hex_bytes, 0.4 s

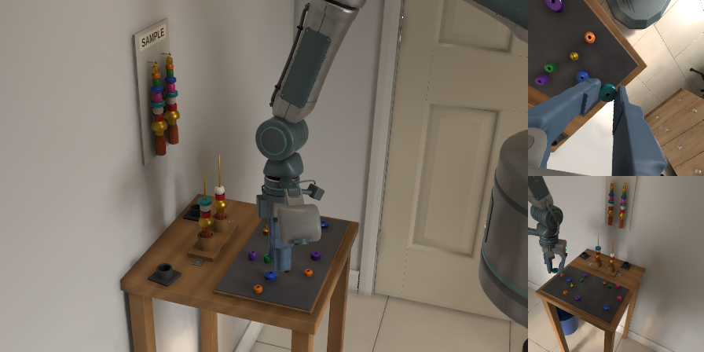R 41 721 1055, 1 99 -14, 17 -14 -98, 26. Base. Camera 1609, 0 45 89, 100 -1 0

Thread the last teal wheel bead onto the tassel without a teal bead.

6D45194D07F57E986FC0D800800800
